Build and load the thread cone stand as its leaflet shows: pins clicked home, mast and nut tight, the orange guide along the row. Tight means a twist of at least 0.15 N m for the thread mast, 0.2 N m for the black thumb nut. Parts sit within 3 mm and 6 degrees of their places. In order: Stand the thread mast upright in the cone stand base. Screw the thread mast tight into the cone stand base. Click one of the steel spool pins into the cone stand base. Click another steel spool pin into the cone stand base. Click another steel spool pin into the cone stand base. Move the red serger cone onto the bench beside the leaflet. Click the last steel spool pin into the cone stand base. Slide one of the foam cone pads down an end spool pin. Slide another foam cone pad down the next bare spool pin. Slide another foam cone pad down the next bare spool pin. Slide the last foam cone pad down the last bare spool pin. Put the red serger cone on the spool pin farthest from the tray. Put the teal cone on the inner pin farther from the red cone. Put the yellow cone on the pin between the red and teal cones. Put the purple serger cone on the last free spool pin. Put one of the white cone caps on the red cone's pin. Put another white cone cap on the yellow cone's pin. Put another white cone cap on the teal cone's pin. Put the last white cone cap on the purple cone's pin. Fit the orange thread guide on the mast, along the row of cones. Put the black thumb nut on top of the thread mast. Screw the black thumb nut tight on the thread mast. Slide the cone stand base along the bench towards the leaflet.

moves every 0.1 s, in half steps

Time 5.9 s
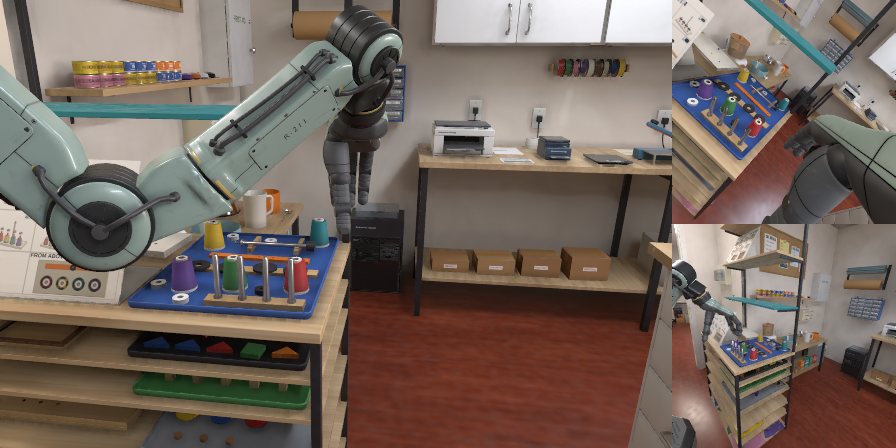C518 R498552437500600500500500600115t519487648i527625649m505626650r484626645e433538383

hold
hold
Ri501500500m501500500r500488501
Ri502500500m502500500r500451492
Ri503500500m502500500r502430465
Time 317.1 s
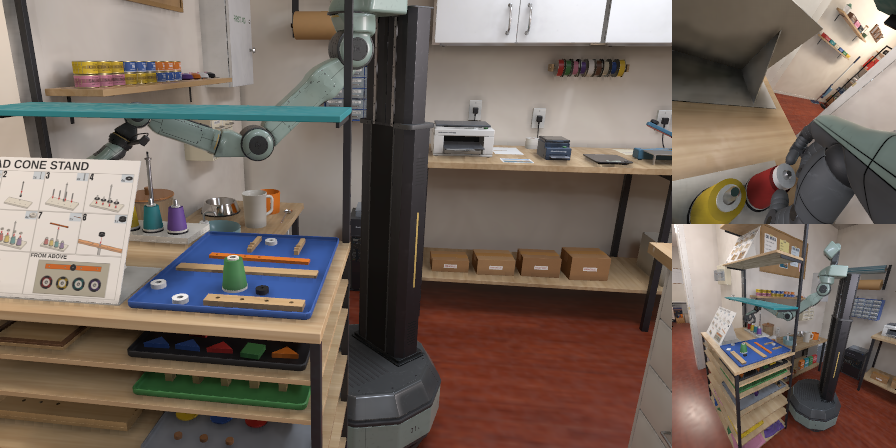C518 R336592594500600500417500444023t522527628i523585630m508552589r487549579e437558641

R533466535496500500500i500495500
R551472558494500502500i500495500
R562478571492500503500t500502500i500495500
R568482575492500501500i501495500
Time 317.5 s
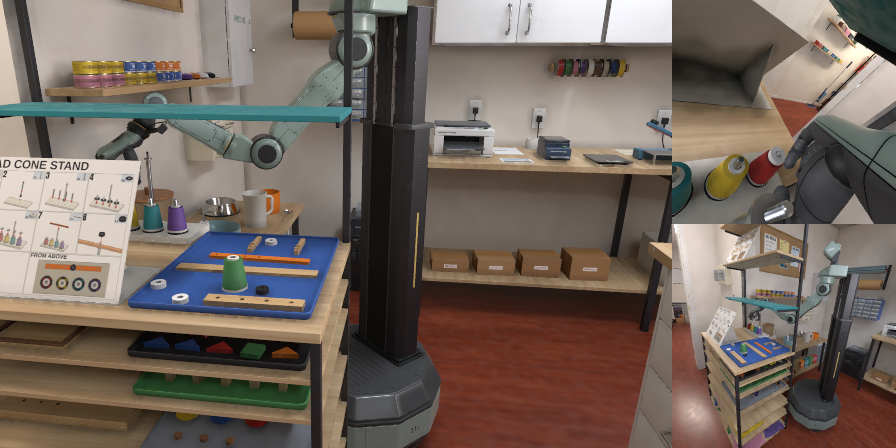C518 R346585605497600495417495445015t522532628i523579631m508552589r487549579e445567648

R574488572490500501500t500503500i501495500
R580494566490500501500t500503500i501495500
R589504553490498501500t500504500i500495500
R595514538490498501500t500504500i500495500
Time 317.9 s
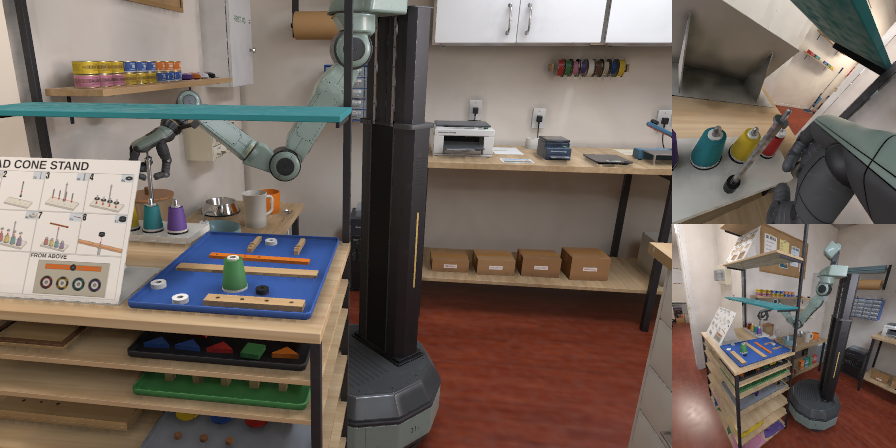C518 R361583618495599488417489446009t522535629i524573631m508552589r487549579e459579657

R598524522490500501500i500495500
R599530508492500501500t500503500i501495500
R598532494494500500500t500503500i501495500
R595534482t500504500i501495500
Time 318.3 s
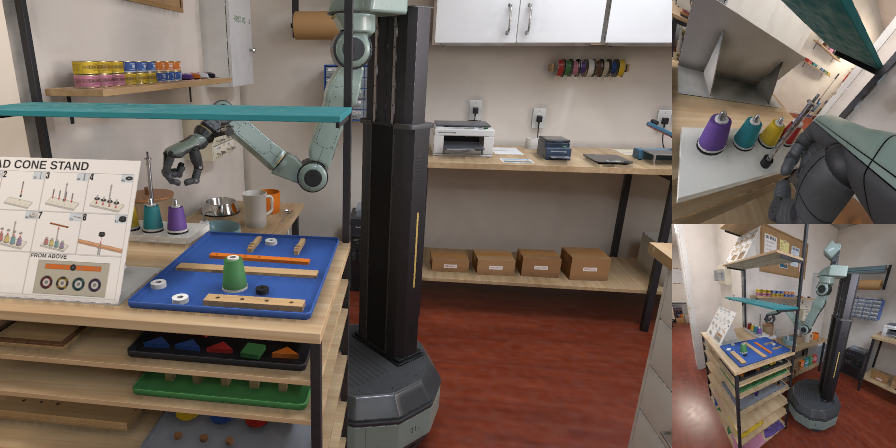C518 R385589621492598481417482447001t522539629i525566631m508552589r487549579e482588660

R592534468t500504500i500496500
R589532457502500496500t500505500
R584530449504502496500t500505500
R582528445506502496500t500505500
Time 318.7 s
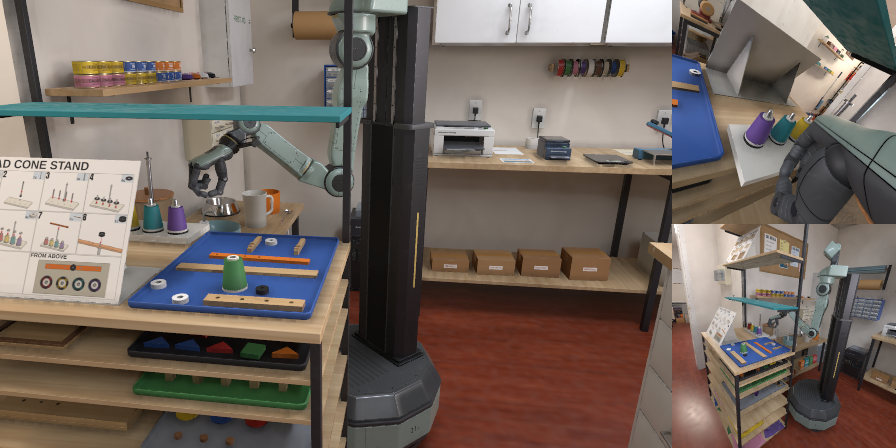C518 R403595614493598482417484447000t522544629i525563631m508552589r487549579e501592661

R580526441508502495500t500505500
R577522438508500495500t500500499
R575520436506500496500t501502498i501497498m500500499r500500499
R573518436506498496500m500500497r500500497
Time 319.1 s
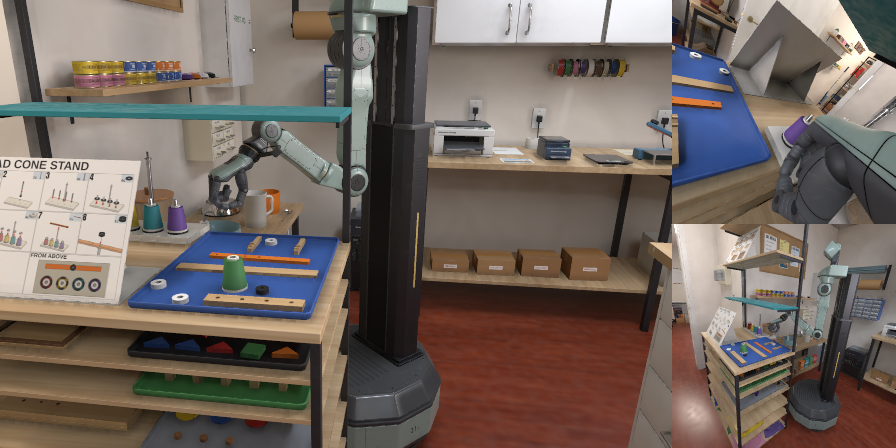C518 R423601599495599488415490448000t522547628i525563631m508552589r487549579e511592664

R573516436508498495500m500500496r500500496
R571512434508498495500t500502499i500498499m500500496
R569512434506496496500m500500497r500501497
R569512432506496496500m500500498
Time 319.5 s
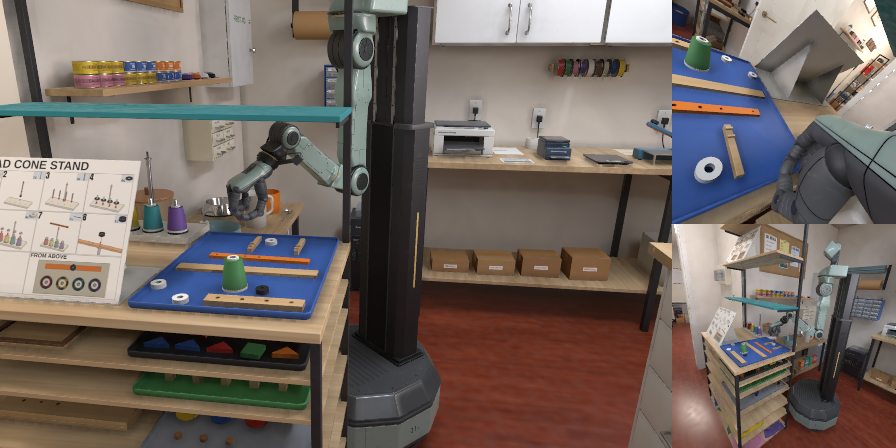C518 R439604585498600494416495446000t522547628i525562630m508553584r487549575e511592665

R569512434508498495500m500500498
R563512439508498495500
R548516454
R526522474502498498500
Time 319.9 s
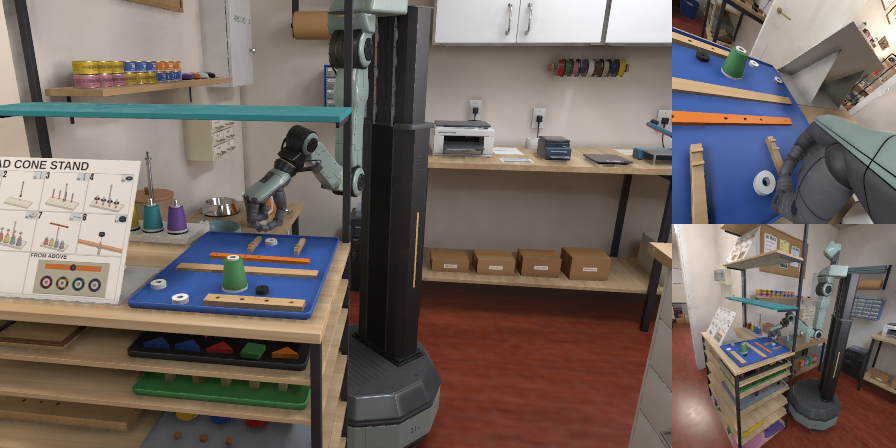C518 R452607572500600500416499445000t522547628i525562630m508553582r487550574e508592660

R509520491
hold
R500502500
hold
Rt500501499i500499499
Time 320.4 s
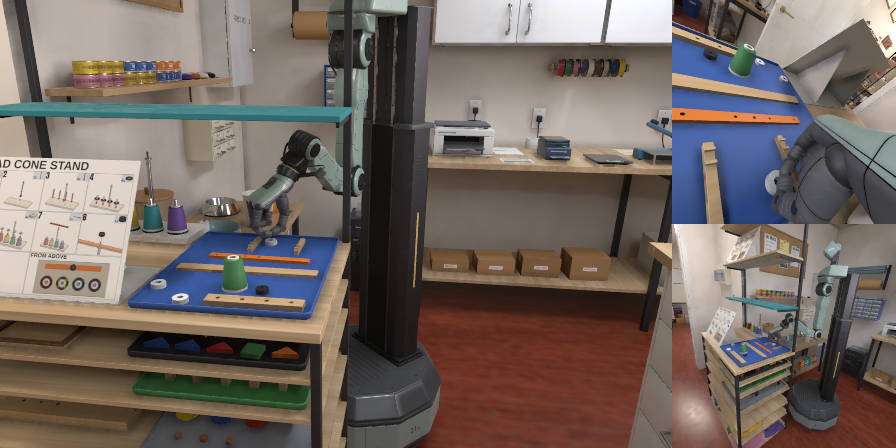C518 R454610570500600500417500444000t522547628i525562630m508553582r487550574e508592660

R500506502
R502514502
R502516498
R502514494
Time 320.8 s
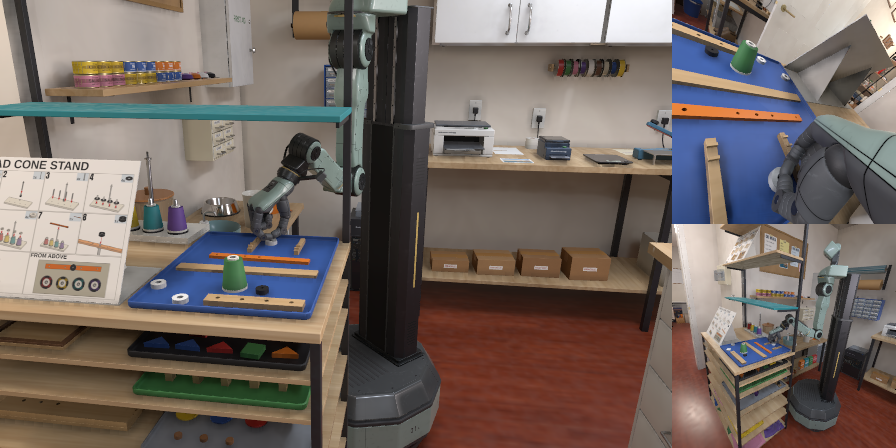C518 R454612570500600500417500444000t522547628i525562630m508553582r487550574e509592662

R503508488
R506504477i500499500
R510504471
R510504469
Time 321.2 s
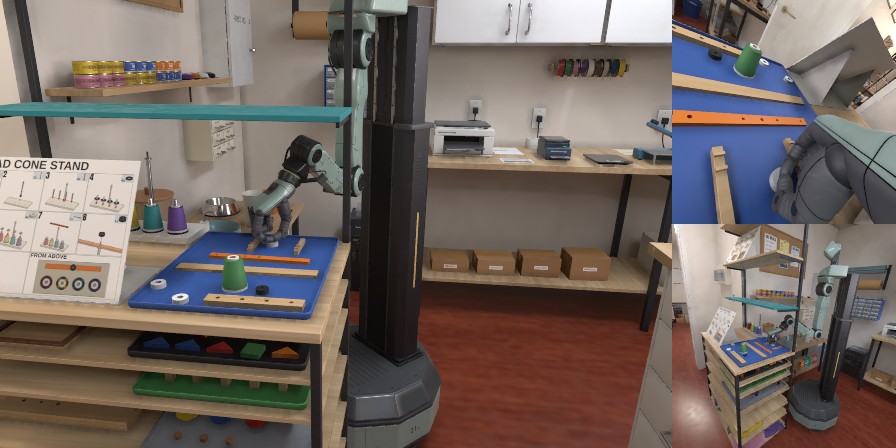C518 R455613566500600500417500444000t522546628i525562629m508553582r487550574e508592659

R508502473
R506498479
R505490490t500499500i500503501m500500501
R502480496t500491502i499513502m500500503r500499503
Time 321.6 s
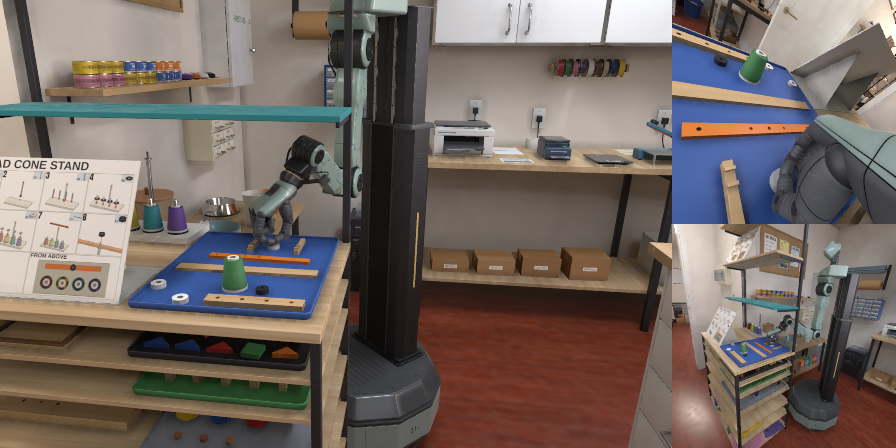C518 R457612562500600500417500445000t522546628i525563630m508553582r487550574e506592655

R500482500t500482502i498521501m500501504r500499505
R500492502t500482502i497521500m500500506r500499505
Rt500488501r500500503
Rt500494499
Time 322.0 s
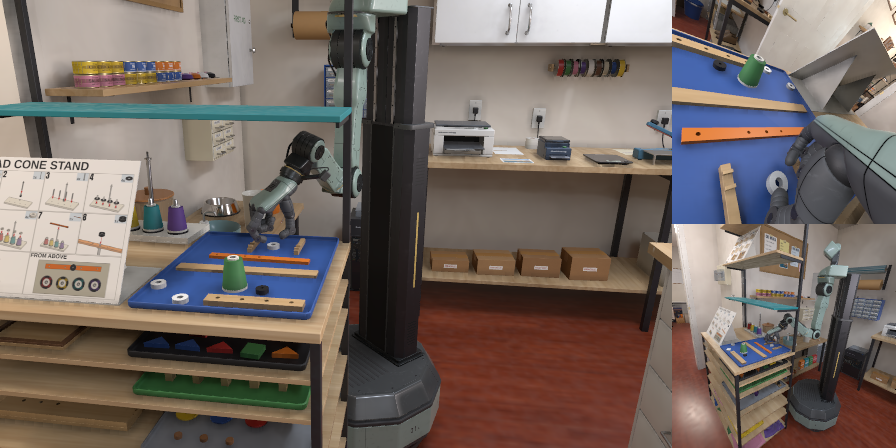C518 R457609562500600500417500444023t522527630i522586631m508552589r487548579e506592654

Rt500498499
R498500500500496500500
R498498500500492500500
R498496502500490500500
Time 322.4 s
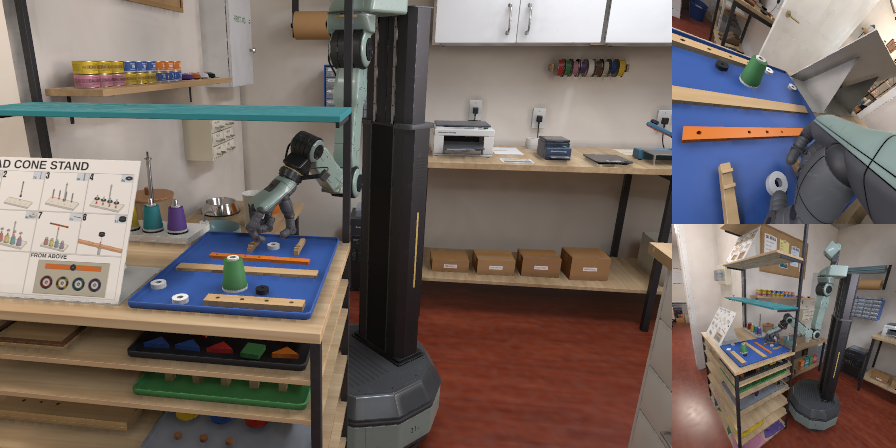C518 R456609562500600500419500442026t522525629i522587631m508552589r487549579e506592654

R498496502500490500500
R500498502500492500500
hold
hold
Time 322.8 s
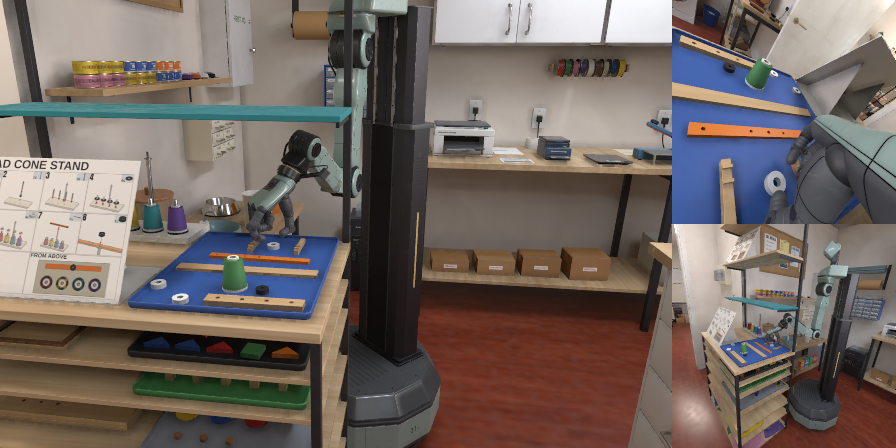C518 R456609562500600500422500437026t522525629i522587631m508552589r487549579e506592655

R500502500
R500514500
R500526500
R498528500
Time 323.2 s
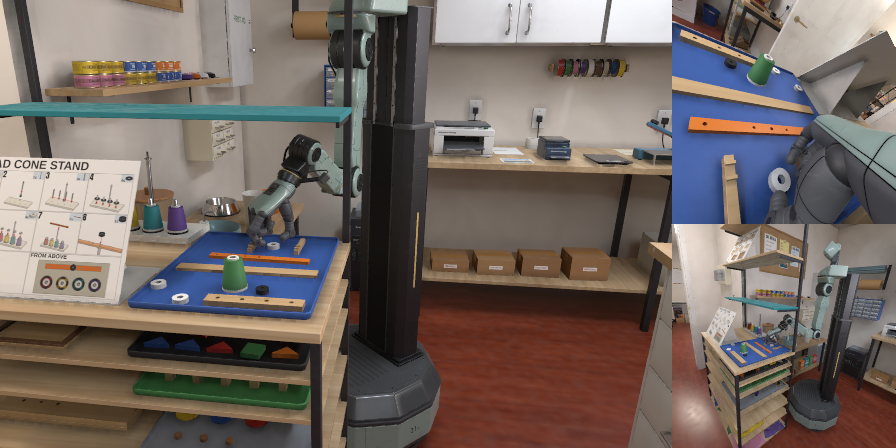C518 R456613562500600500422500437026t522525629i522587631m508552589r487549579e506592656

R498526500
R500516500
hold
hold
Rt500502499i500499500
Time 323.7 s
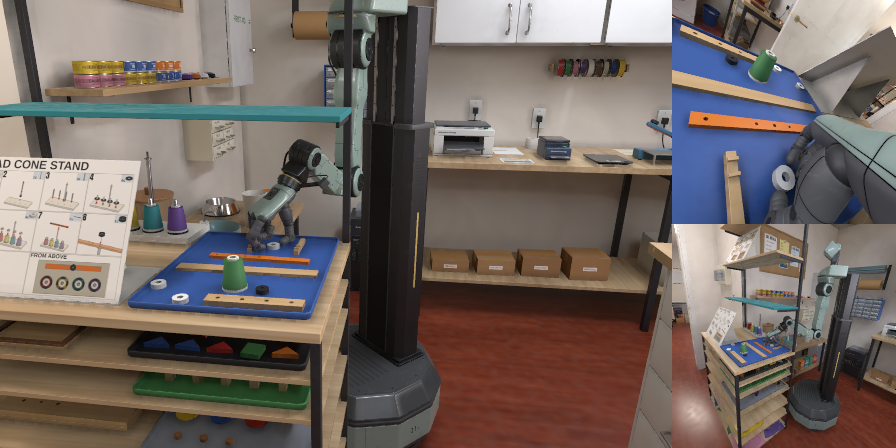C518 R456615562500600500422500437025t522525629i522587630m508552589r487549579e507592658

Rt500505500i500495501
Rt500505500
Ri500496501
Rt500502500i500495501
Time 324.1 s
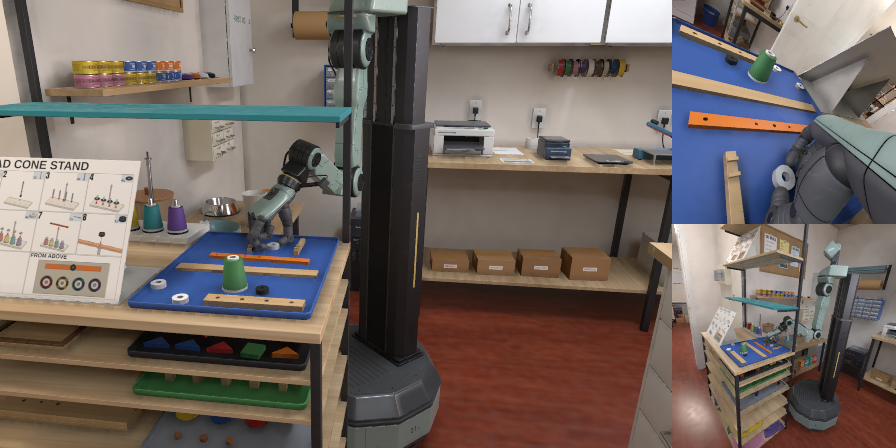C518 R456615562500600499422499437018t522531629i523582630m508552589r487549579e507592658

hold
Rt500502500i501495501
Rt500503499i501495500
Rt500499500i500499500
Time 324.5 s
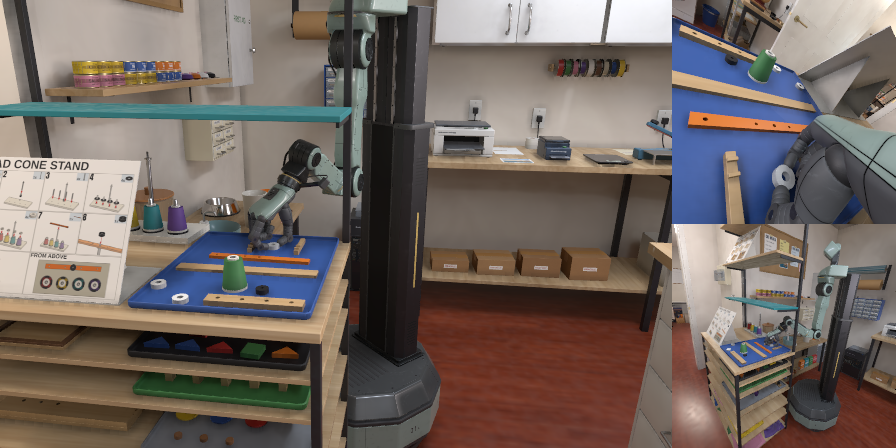C518 R456615562500600499422500438014t522532629i524578630m508552589r487549579e507592658

Rt500501499i500498499m500500499r500500499
Rt501504498i501496498m500500496r500500496
Rt501506498i501495498
Rm500500496r500500496
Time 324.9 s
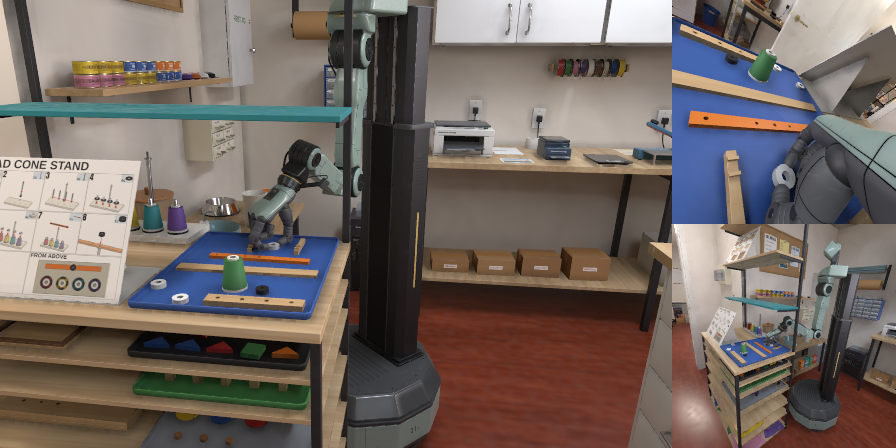C518 R456615562500600500422500437013t523533628i524577629m508552586r487549576e507592658

Rt500506499i500493499m500500496r500500497
Rm500500496r500500497
Rt500505498m500500496r500501497
hold
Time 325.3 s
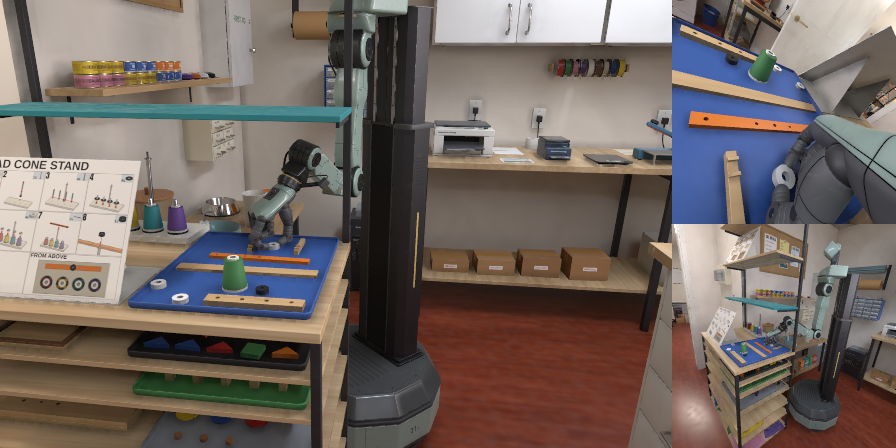C518 R456615562500600500422500437013t522533629i523577630m508553581r487549572e507592658

R500500502i501494498m500500496r500501497
R500484502
R496466500500500500500m500501497r500501497
R478454500496498502500
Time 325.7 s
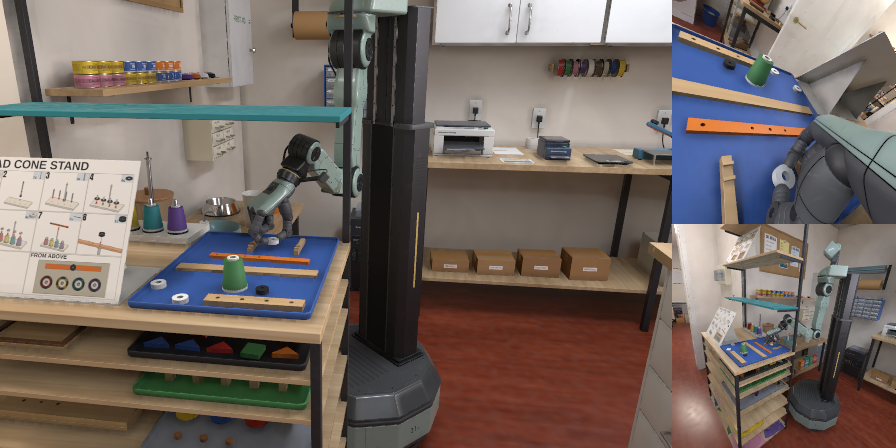C518 R455610562500600499422499437013t522534629i523577631m508553577r487550568e506592656

R456450500492496505500
R434446501489494507500
R418446503485492509500
R410446505485492509500
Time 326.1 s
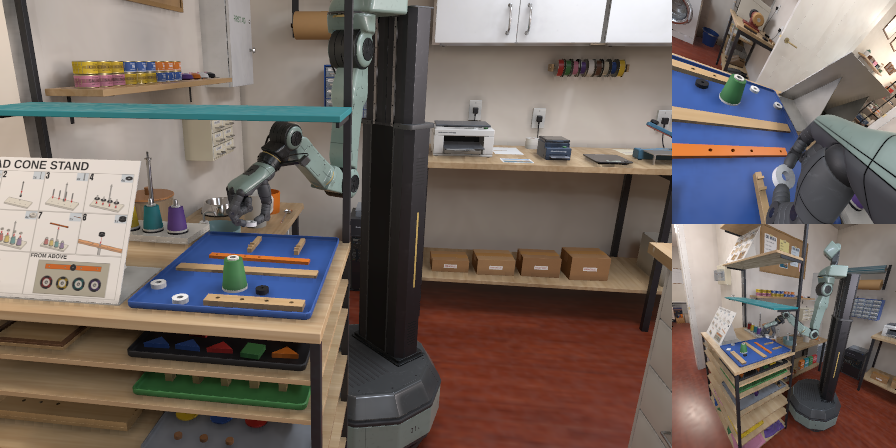C518 R439598562495599489426489434013t522534629i523577631m508554576r487551568e503591653

R408448509487492509500
R411450519489490511500
R412454531491488511500
R413460543495486510500
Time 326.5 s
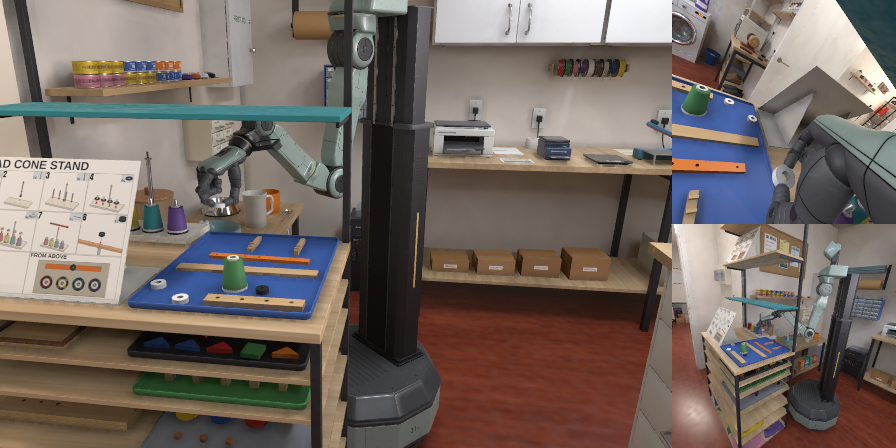C518 R419587567489598481433478429013t522534629i523577631m508554576r487551568e494590649

R414466551501484510500
R414470553505484510500
R412474547507486509500
R405480536511488507500
